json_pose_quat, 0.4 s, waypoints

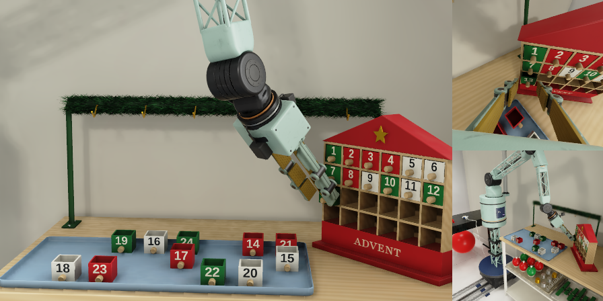R 933 121 138, 51 44 -74, 66 -75 0, 54. Base. Camera 796 -1362 448, -4 99 -15, 100 4 1
{"arm": {"position": [0.933, 0.121, 0.138], "rotation": [0.126, -0.872, -0.330, -0.339], "gripper": 0.054}, "base": [0.000, 0.000, 0.000]}

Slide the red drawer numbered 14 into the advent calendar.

{"arm": {"position": [0.903, 0.128, 0.124], "rotation": [0.127, -0.873, -0.329, -0.336]}}
